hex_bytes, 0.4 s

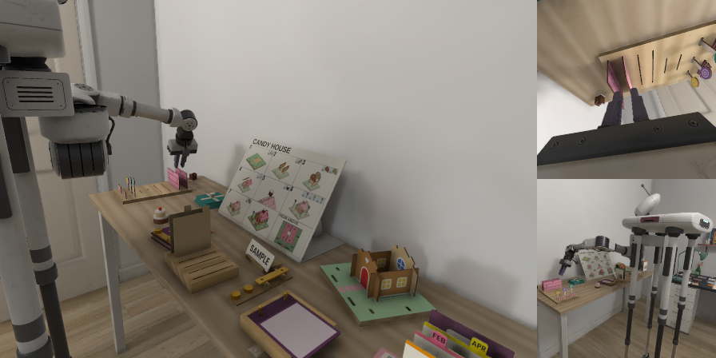R -370 349 1332, -28 89 37, -82 -1 -58, 17. Base. Camera 1301, 1 29 96, 100 -4 0

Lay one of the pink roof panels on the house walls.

6D48379C77FB7377B7D87800800800
